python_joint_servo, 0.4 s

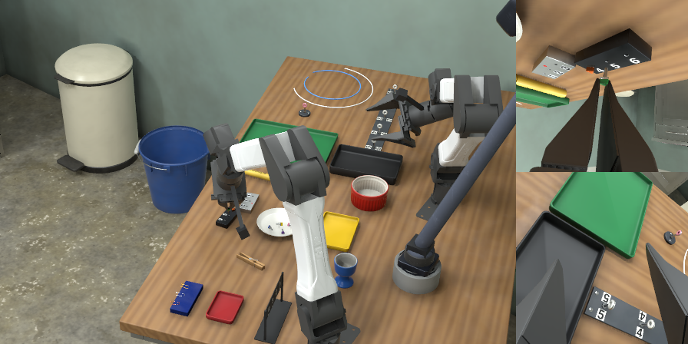R joints -56 -36 157 33 33 76, 284 -334 123, 83 27 -49, 55 -57 61, 75. L joints 28 21 105 17 76 -16, 453 58 40, 41 -49 -77, 76 65 -1, 6. Camera -466 1354 1268, 44 -68 -58, -84 -55 1
right.servo_j([-0.971, -0.631, 2.735, 0.578, 0.577, 1.332])
right.gripper.move(0.075)
left.servo_j([0.489, 0.358, 1.834, 0.298, 1.328, -0.284])
left.gripper.move(0.006)

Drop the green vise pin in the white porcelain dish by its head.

left.servo_j([0.489, 0.341, 1.805, 0.346, 1.328, -0.284])
left.gripper.move(0.003)
